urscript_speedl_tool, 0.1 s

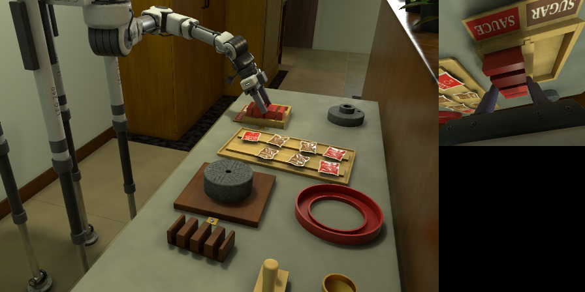R 167 462 1169, 49 86 -16, 33 -1 94, 58. Base. Camera 522, 1 47 88, 100 -2 0

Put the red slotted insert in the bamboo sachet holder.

speedl(in_tool([0.021, 0.001, 0.027, 0.00, 0.00, 0.00]), a=5)
rq_move(145)
set_base([0.000, 0.000, 0.00])
